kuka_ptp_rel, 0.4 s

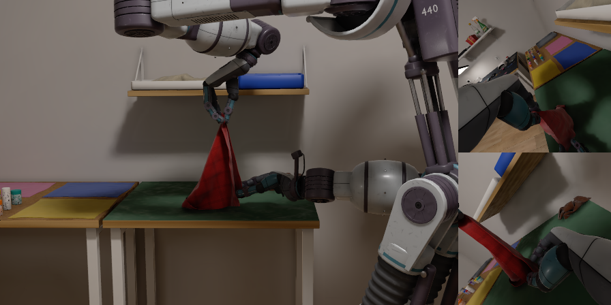R joints -6 8 -32 111 -71 -34 151, 511 24 819, 75 60 -27, 62 -78 0, 28, tips 22 34 153, 30 82 155, 6 83 154. L joints 99 30 -98 122 59 -113 135, 554 60 1035, -5 4 -100, -69 -72 1, 0, tips 21 -48 154, 31 -63 155, 6 -61 155. Torso joints 540. Base. Camera -784 1398 1202, 69 -71 -14, -72 -70 -1

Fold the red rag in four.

R: PTP_REL {A1 -0.05, A2 -0.20, A3 -0.13, A4 -0.06, A5 -0.27, A6 -0.05, A7 0.04}
R: GRIP(20.2)
R: SET_thumb({thumb_x -0.1, thumb_y 4.3, thumb_z 0.0})
R: SET_index({index_x 0.0, index_y -4.9, index_z -1.2})
R: SET_middle({middle_x 0.0, middle_y -4.1, middle_z 0.0})
